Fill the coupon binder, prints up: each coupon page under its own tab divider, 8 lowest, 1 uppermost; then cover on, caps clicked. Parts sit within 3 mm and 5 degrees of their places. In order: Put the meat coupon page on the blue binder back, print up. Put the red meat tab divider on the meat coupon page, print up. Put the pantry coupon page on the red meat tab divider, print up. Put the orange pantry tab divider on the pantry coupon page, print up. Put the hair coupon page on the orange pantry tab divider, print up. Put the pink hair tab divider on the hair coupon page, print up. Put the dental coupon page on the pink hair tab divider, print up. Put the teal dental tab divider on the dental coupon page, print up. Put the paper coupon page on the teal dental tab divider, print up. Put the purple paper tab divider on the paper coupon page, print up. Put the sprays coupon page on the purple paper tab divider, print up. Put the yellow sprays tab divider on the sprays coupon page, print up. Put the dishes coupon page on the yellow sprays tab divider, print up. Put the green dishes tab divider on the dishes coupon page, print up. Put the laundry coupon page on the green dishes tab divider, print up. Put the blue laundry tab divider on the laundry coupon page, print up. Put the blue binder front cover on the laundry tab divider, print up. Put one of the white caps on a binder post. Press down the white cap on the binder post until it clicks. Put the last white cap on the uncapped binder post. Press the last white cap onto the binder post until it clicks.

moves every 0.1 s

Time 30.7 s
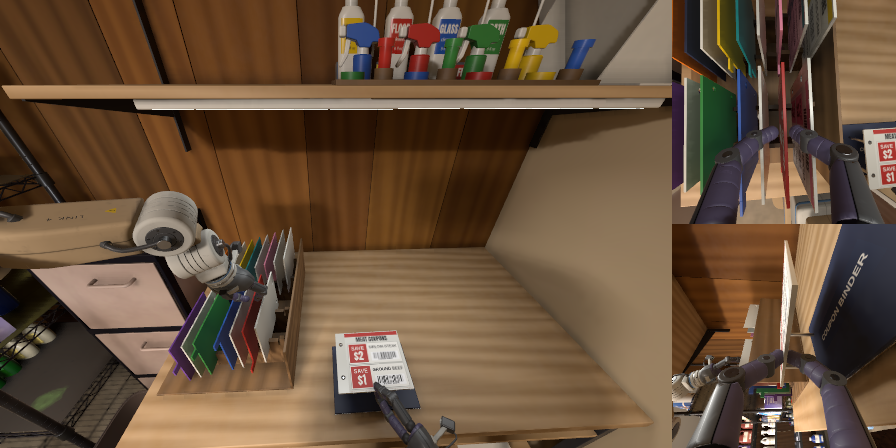C532 R526651310447507584503600494000t500494645i500508646e602611247 L448616347507592538599490504012t500514646i500486647e400536294 E498532

R500516499496500499500t500524485i500461471 L500505499
R500514499495500499500
R501510500492500499500
R500506500491500500500
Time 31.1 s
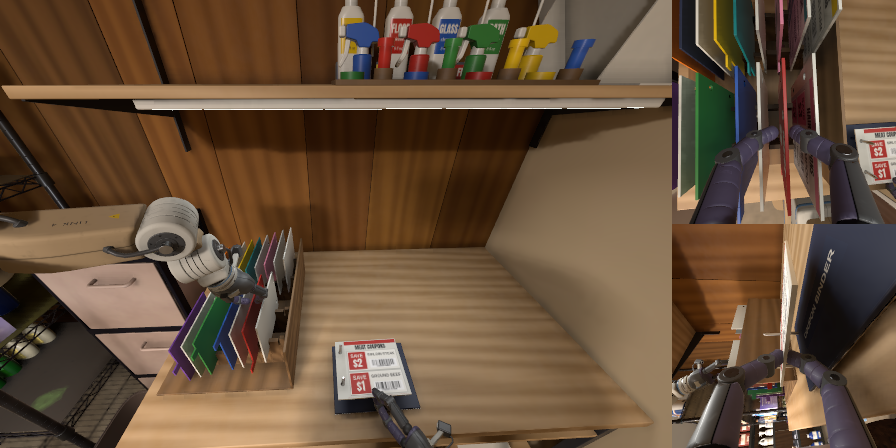C532 R526658310447513584504599488000t500494645i500507646e601611247 L448618347508592538599490504012t500514646i500486647e399537294 E498532

R500502500494500500500
hold
hold
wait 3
L499499499
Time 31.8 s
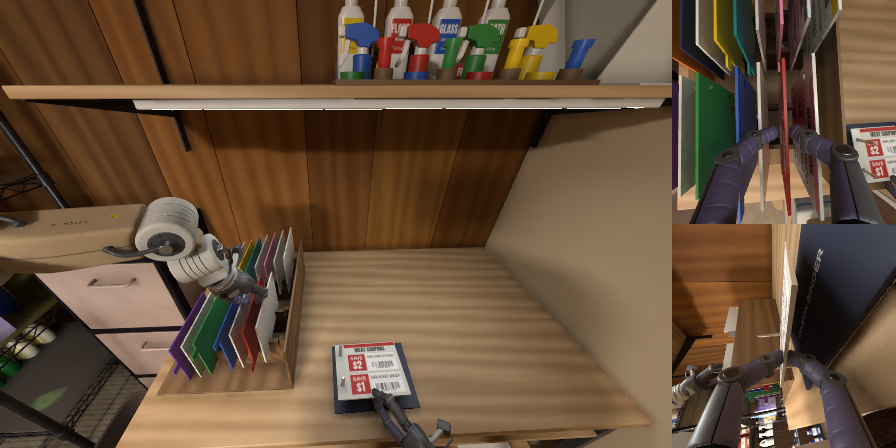C532 R526659310447519583504598480000t500494645i500507646e603610248 L448618347508592538599490504012t500514646i500486647e399537294 E498532

R500499499
hold
hold
Rt500519490i500469480 Lt500496501i500505500
Rt500507497i500488495
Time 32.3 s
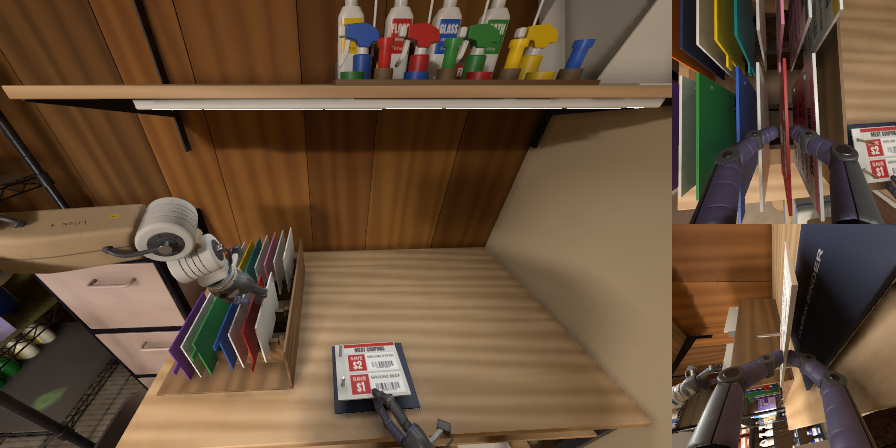C532 R526659310447519583504598480000t500494645i500507646e603610248 L448618347508592538599490504012t500514646i500486647e399537294 E498532

R500498499t500499500i500501500 Lt500496500i500505500
Rt500497500i500503500 Lt500494500i500506500
Rt500495500i500505500 Lt500494500i500506500
Rt500488500i500511500 Lt500499499i500502499
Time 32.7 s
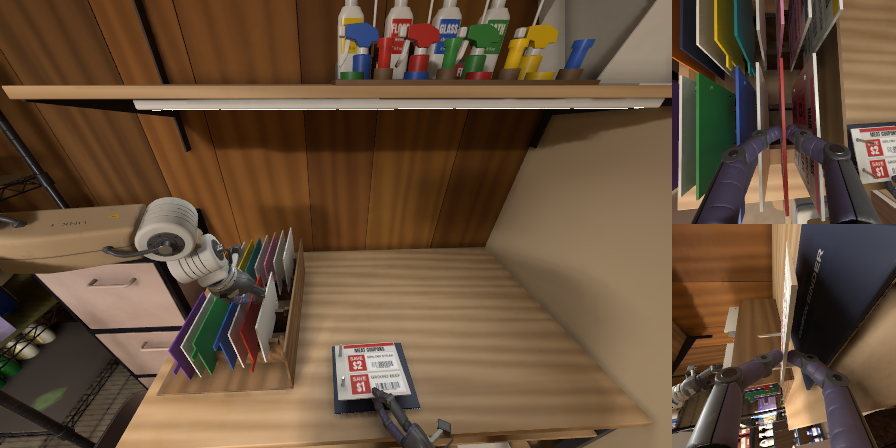C532 R526659310447519583504598480004t500490645i500511646e603610248 L448618347508592538599490504001t500509647i500491648e399537294 E498532

Ri500511500 Lt500490494i500518491
Ri500507500 Lt500479487i500532479
Lt500472482i500539471
hold
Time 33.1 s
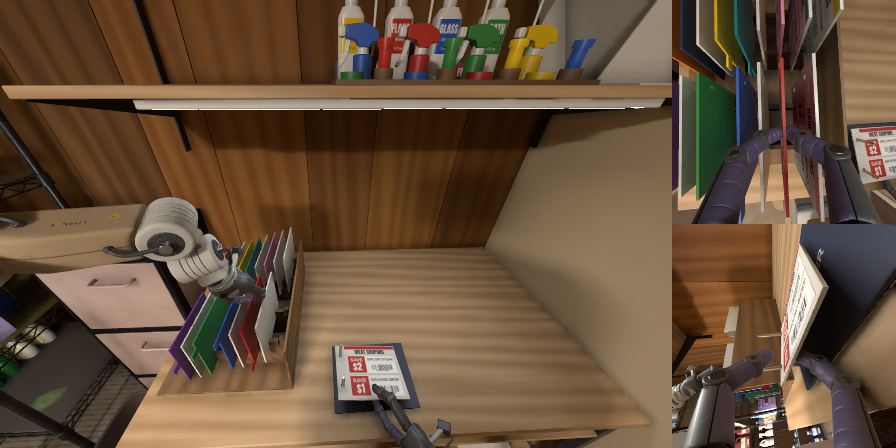C532 R526659310447519583504598480024t500480645i500520646e603610248 L448618347508592538599490504000t500508645i500493646e399537294 E498532

R500499500498500500500
R500502501492500499500
R500505502487500499500
R500506502484500499500
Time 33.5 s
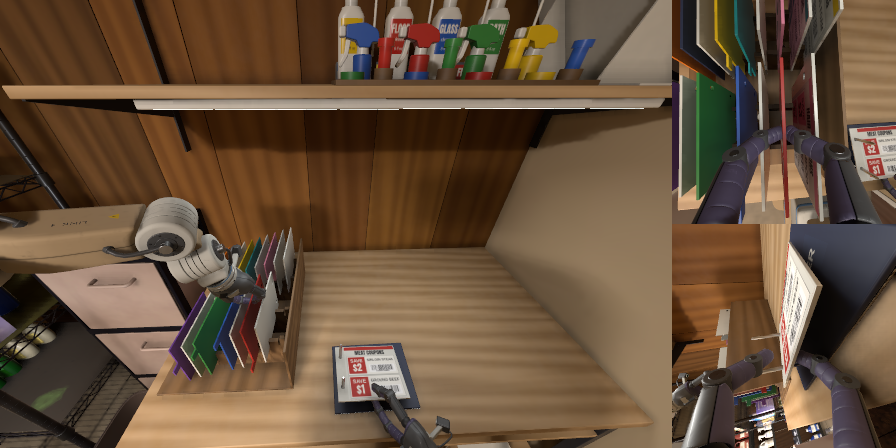C532 R526661311447528580505595470024t500480645i500520646e605608250 L448618347508592538599490504000t500507645i500493646e399537294 E498532

R502506500484499499500t500500501 L500497499
R516501485490499499500i500504501 L502487499500500505500
R528494473495500502500i500506502 L504475498500500509500
R521481480493499512500i500502501 L505460495501500508500e519464500
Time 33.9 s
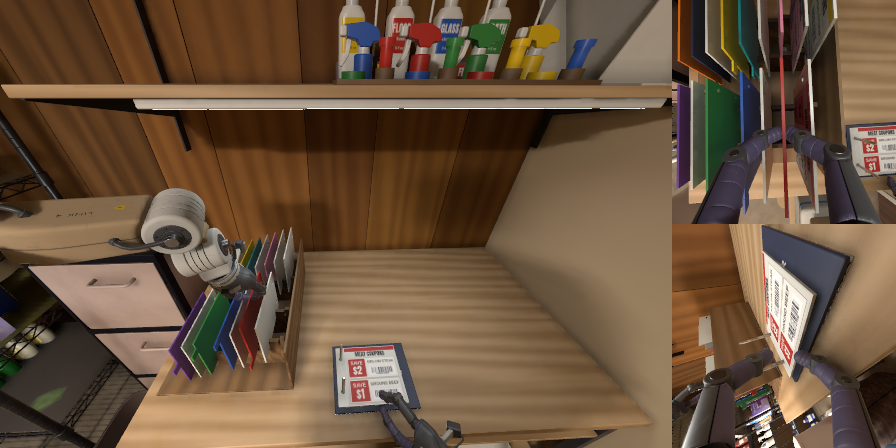C532 R532662305447541574505589455024t500480646i500520646e615603249 L449614347502593538600497504000t500507645i500493646e404533295 E498532

R507469496488497522500 L503449490504500504500e510451490
R498461505484495528500i500499500 L500446483508500502500e501448481
R496459506482495531500 L499447475511500501500e497453476
R497458506481495532500 L499447471513500500500e497455471
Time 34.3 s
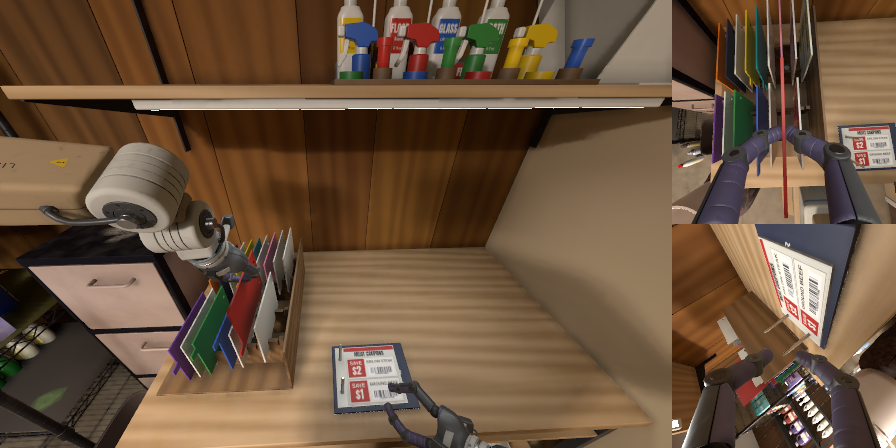C532 R533647305430532563476573436025t500480646i500520647e625591253 L449591341498588548600500503000t500507645i500493646e404512288 E498532

R497457506481495532500 L501447470514501499500e496456466
R497459506482495532500 L505457474514506492500e478476467
R497459507482495532500 L509469480514513484500e454503470
R495459507481495531500 L511488490511519478500
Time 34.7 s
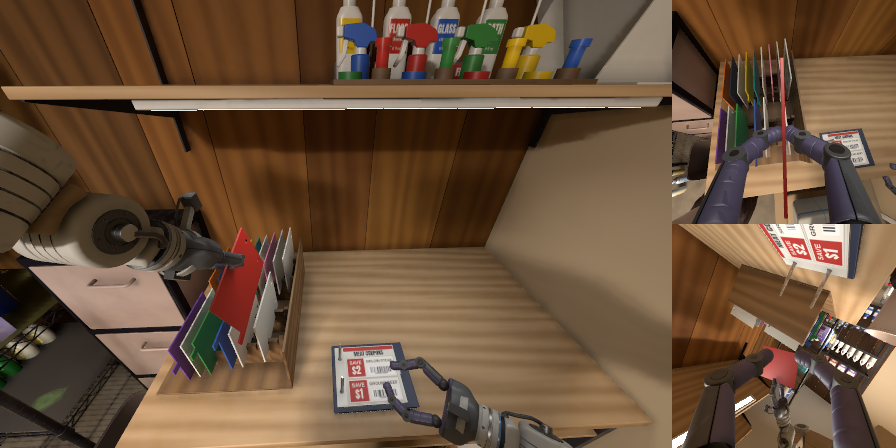C532 R531631308416514553456540420024t500480646i500520647e629584255 L451574332508577564600492496000t500507645i500493646e393502274 E498532

R494460506482496531500 L514503499508523475500
R496460506482496532500 L515509503508524473500
R497460506482496532500 L514509504509524472500
R496459505481495532500e491512503 L514510504509524472500
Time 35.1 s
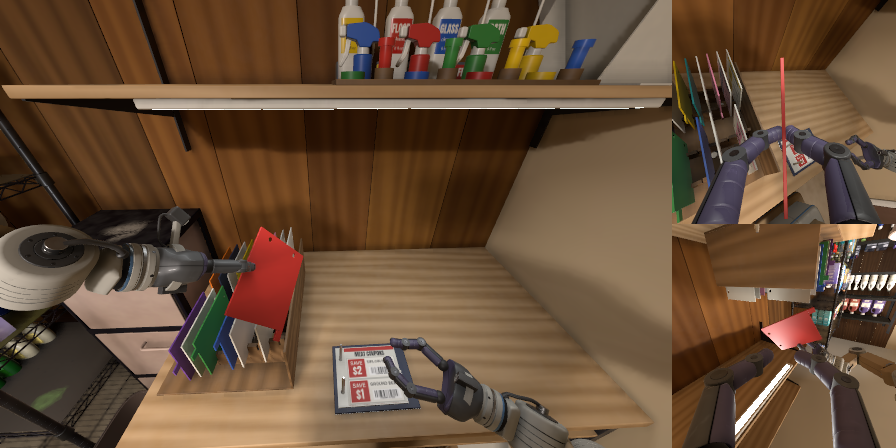C532 R530611311413484547454489412024t500480646i500520647e629586255 L460576331559554560580457459000t500507645i500493646e370530265 E498532

R495458505481496532500e489514504 L514510505510524472500
R488460509485497527500 L514510506510523472500
R481464514488497522500 L514512507510523471500e512536522
R480475514493498513500 L515512507509523472500e524537535
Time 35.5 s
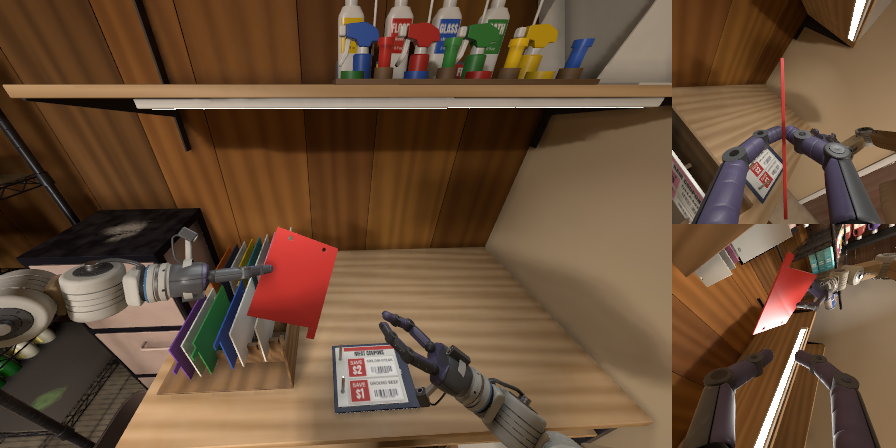C532 R525593316422462549471453416024t500480646i500520647e623592258 L468579333591516537539439431000t500507645i500493646e368548266 E498532

R484484510497500505500 L516513506509523473500
R492492505 L518513504509523473500
R498497500500500500500 L518512502509522474500
L516511501508517479500
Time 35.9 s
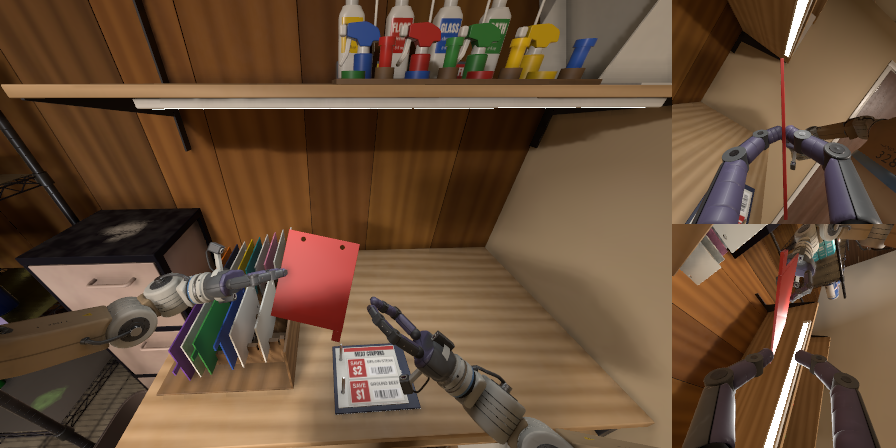C532 R520589319423459550473450418024t500480646i500520647e620594260 L475582335597477503489443419000t500507645i500493646e387571281 E498532

L512510500505512485500
L506507499502507491500
hold
hold
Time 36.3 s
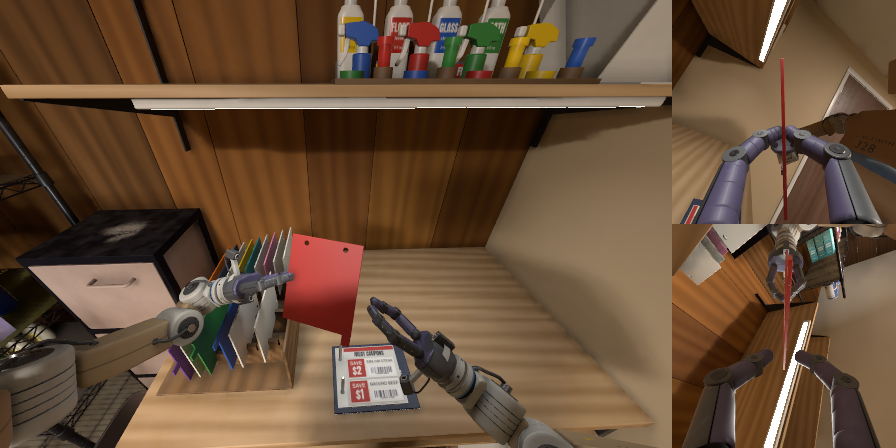C532 R520589318423459550473450418024t500480646i500520647e620594260 L478585335593463490471449419000t500507645i500493646e401585283 E498532

L499499499500499499500
R499499499
hold
Rt500506500i500495500
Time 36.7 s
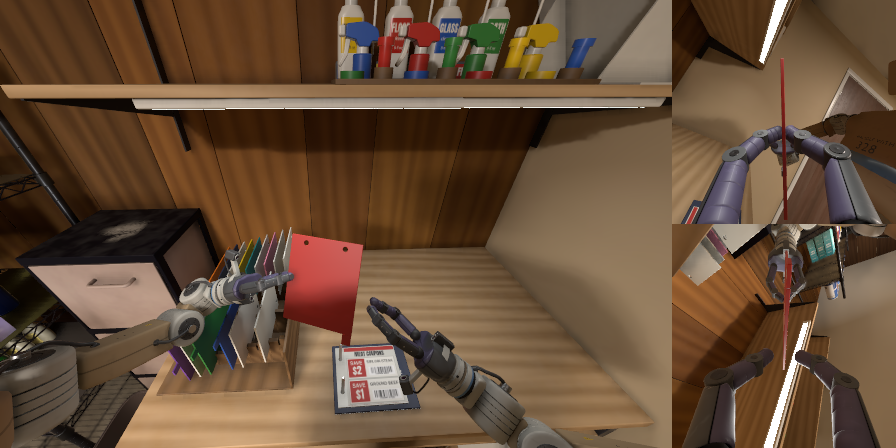C532 R520590319423459550473450418024t500480646i500520647e620594260 L478585335592463491471450419000t500507645i500493646e402585283 E498532

R496496500500500499500
R491492502500500497500t500506500i500494500
R485490506t500506500i500494500
R482489510t500506500i500494500
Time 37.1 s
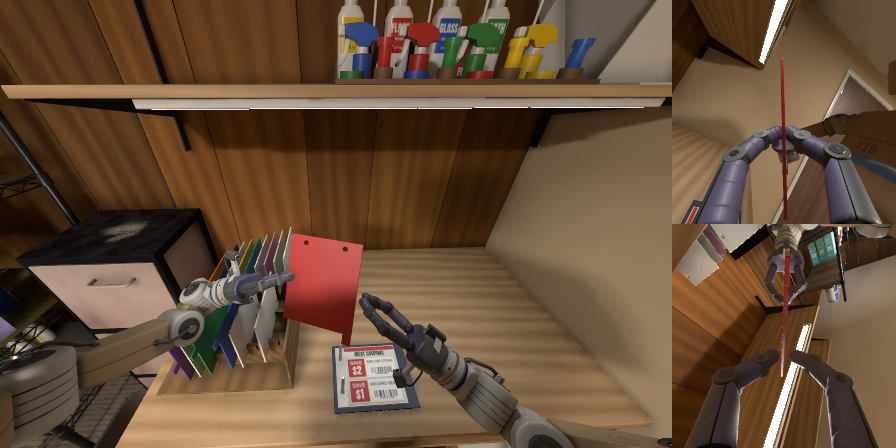C532 R517587320422461550472450418012t500487646i500514647e618594262 L478585335592463491471450419000t500507645i500493646e402586283 E498532

R484491509t500506500i500494500
R489493505t500506500i500494500
R495496502t500505500i500494500
Rt500505498i500493497
